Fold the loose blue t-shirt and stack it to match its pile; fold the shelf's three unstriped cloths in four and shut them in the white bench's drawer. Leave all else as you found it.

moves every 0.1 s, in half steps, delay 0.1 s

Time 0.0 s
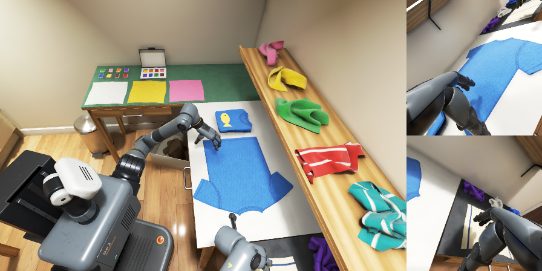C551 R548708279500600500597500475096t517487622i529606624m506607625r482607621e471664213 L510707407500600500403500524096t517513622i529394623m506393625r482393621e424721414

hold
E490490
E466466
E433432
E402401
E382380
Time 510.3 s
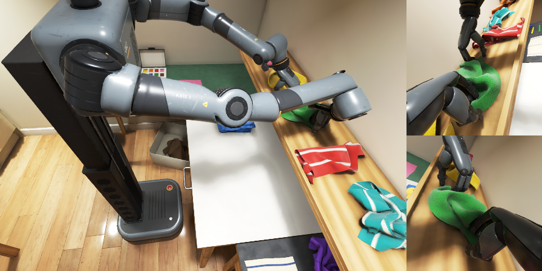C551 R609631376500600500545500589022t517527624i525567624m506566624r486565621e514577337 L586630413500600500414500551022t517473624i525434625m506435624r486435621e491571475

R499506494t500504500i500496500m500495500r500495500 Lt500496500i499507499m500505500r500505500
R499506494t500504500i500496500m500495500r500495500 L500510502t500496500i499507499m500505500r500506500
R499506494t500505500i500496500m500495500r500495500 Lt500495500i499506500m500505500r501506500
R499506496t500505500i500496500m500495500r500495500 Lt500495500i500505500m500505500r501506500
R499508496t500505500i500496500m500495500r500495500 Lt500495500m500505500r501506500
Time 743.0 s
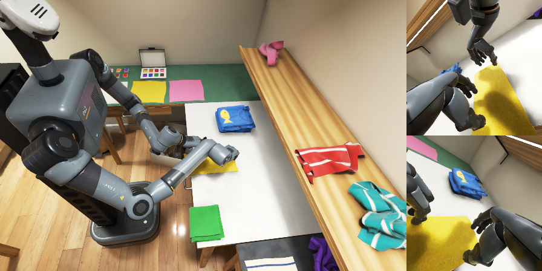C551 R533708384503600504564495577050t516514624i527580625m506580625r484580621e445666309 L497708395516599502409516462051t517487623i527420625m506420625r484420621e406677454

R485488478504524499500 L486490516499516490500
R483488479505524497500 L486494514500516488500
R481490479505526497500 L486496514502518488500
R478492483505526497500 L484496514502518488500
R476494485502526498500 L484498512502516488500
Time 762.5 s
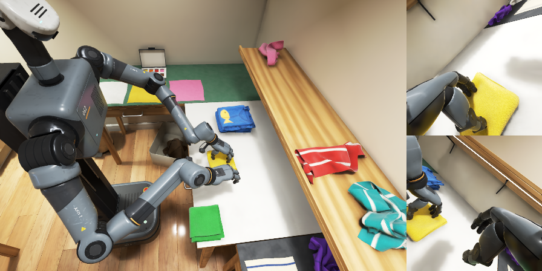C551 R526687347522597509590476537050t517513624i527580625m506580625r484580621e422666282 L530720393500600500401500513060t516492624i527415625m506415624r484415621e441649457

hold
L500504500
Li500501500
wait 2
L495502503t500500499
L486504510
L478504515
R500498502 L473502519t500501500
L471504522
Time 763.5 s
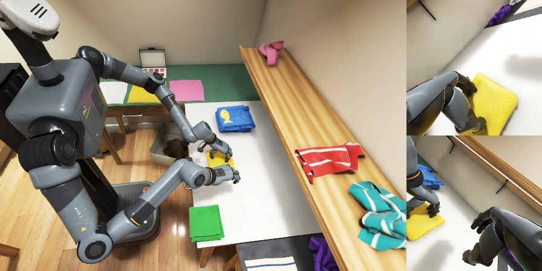C551 R526687347522597510590476537050t517513624i527580625m506580625r484580621e422666282 L527720395501600500401501513059t517491623i527415625m506414624r484415621e438649461

L469504524
L466504526
L466504528t500501501
L467504532
L467504534
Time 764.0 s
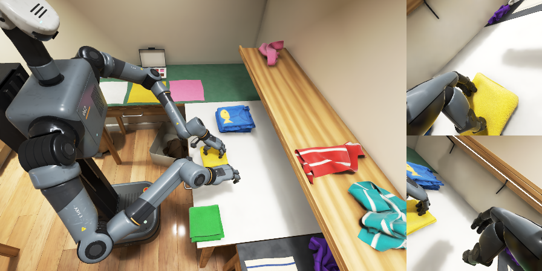C551 R526687347522597510590476537050t517513624i527580625m506580625r484580621e422665282 L518720402501600500401501513060t517491623i527415625m506414624r484415621e432650471

L469506536t500502500
L473504539
L474504543m500501500
L476504545t500502500
L477504547
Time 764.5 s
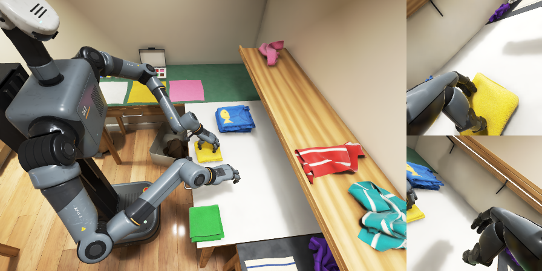C551 R526687347522597510590476537050t517513624i527580625m506580625r484580621e422665282 L511720412501600500401501513060t517492624i527415625m506415624r484415621e424649480

L479504550
L479504552
L481504554i500500499
L480504556
L481504554
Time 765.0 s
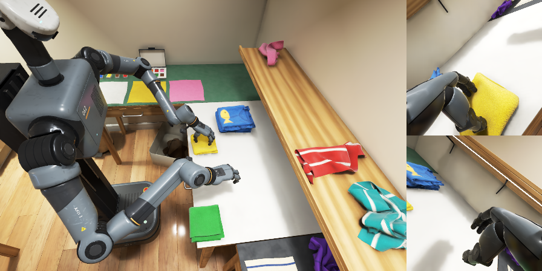C551 R526687347522597510590476537050t517513624i527580625m506580625r484580621e422665282 L505720425501600500401501513060t517492624i527415624m506415624r484415621e416645489

L481504552r500499500
L481504550i500500501m500499501
L479504548500498502500t500501500
L478504545
L478504543t500501499
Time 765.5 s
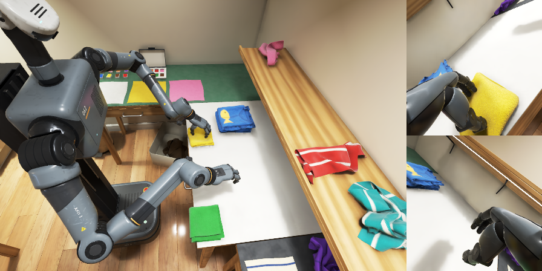C551 R526687347522597510590476537050t517513624i527580625m506580625r484580621e422665282 L500720438501600500401501512061t517492624i527415625m506415625r484415621e408641495

L476504541
L477504539t499501499
L479504537t499501500
L479504536i500501500m500501499
L480504532
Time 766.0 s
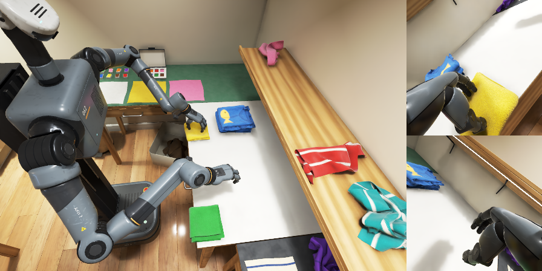C551 R526687347522597510590476537050t517513624i527580625m506580625r484580621e422665282 L494720448501600500401501512061t517492623i527414625m506414625r484415621e401636500

L480504528
L482504526i500501500
L487504518
hold
L497504504i500501500r500501500
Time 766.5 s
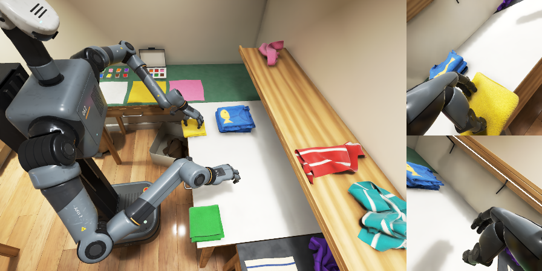C551 R526687347522597510590476537050t517513624i527580625m506580625r484580621e422665282 L490720454501600500401500512060t517492623i527415625m506415624r484415621e397633502

Lt500500501
Lm500500501
R498496502t499505500i500495500m500495500r500495500 L498498502t500495500i499505500m500505500r500505500
R495490505500500498500 L498486502500502500500
R495484509t500501500i500499500m500499500 L500476502500504500500i500505500m500505500r500505500
R492482511500500498500t501509499i500496500m500498500 L500470502500504498500t500496500i500505500m500505500r500505500
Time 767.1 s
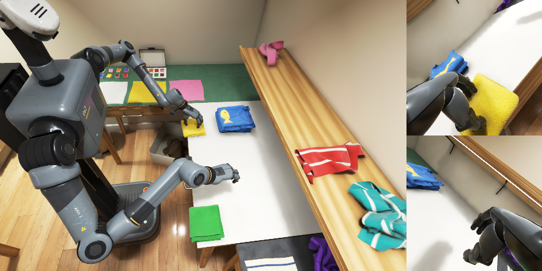C551 R526685348523597510589475537042t516517624i526576625m506576625r485576621e422666282 L490718454501600500401501513052t517488623i527419625m506419624r484419621e396631503

R490478513501500496500t500501500i500499500m500499500 L500464500t500496500i500504500m500504500
R490478513501500496500t500507499i500495500m500497500 L500462500498504498500t500496500
R490478515503498496500t500498500i500501500m500499500 L500460500499508496500t501488498i499507499m500503499r500505500
R489476519t500498500i500501500 L502458500503512496500t500499500i500501500m500501500r500501500
R487476518500500498500m500501500 L504456501503514496500t500493499i500505499m500503500
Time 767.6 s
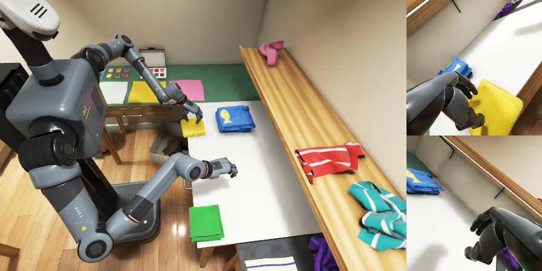C551 R523679352526596511588472537036t517521623i526574625m506574625r485575621e422666283 L490708454504600500402503519037t517479623i526426624m506424624r485425621e395623505

R487476520501500496500 L508456501503516494500t500504501i500497501m500500501r500498500
R487478522 L512454502503516494500
R484476526502498498500 L514452502503518494500t500504501
R484476528502498498500 L518450502505518493500i500499500m500499500
R486474528501498496500 L520448503505518493500
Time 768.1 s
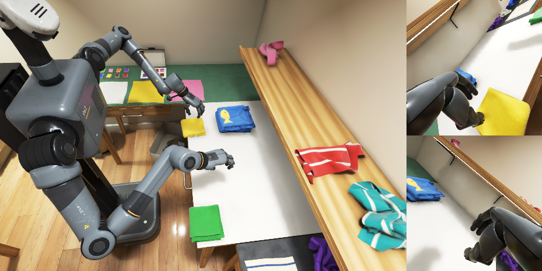C551 R519673358528595512587470538040t517519624i526575625m506575625r485575621e424667285 L493695455509600503406508535041t517482624i526424625m506425625r485424621e395614506

R486474528 L522448503503520494500
R484476530502500498500 L524448503503520494500
R484476530503500496500 L524448503503520492500
R484476532501498496500 L524450505505520493500
R484474532501498496500 L524452503505520493500
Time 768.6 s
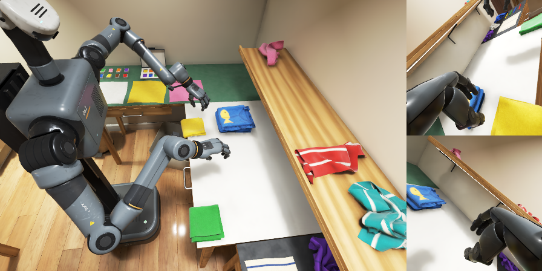C551 R515666366531594513586466538040t517519624i526575625m506575625r485575621e427668289 L500681456517599504415512552042t517482624i526424625m506424625r485424621e396605505

R484476532503498496500 L526450503503520490500
R484476532 L526452503503520490500e509472495
R484474532502498498500 L526452500503520490500e511476495
R486476530503498496500 L527454498501520490500e513486496
R486474528 L529456498501520490500e513488496
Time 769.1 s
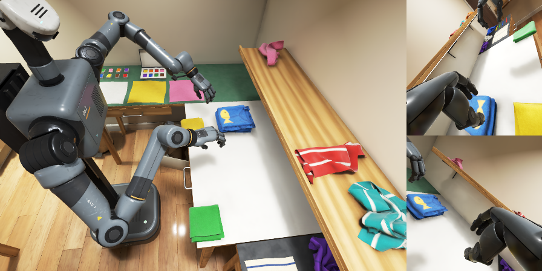C551 R511659375533593516584463539040t517519624i526575625m506575625r485575621e431669294 L507667456526596503429517568042t517482624i526424625m506424625r485424621e399599504

R486474528500500498500 L531456496503520490500
R488474529 L531458496503518490500
R488476527500498498500 L531460496503518490500
R486476526503498496500 L529462496503518492500
R489476525 L529462496503518492500
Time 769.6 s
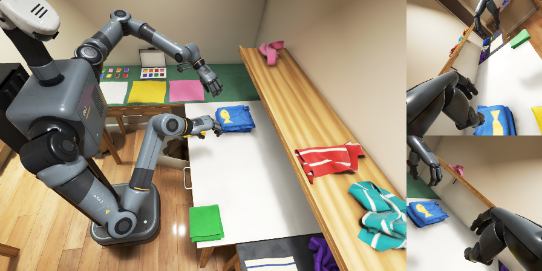C551 R507652383536592516583461539040t517519624i526575625m506575625r485575621e436669300 L516656455535594500444521580042t517482624i526424625m506424625r485424621e404598503

R489476525 L529464494503518492500
R491480523500498498500 L529468494501516492500
R493480521 L529472496501514492500
R491480519500500498500 L527474496503514494500
R491482519 L525474495503514494500
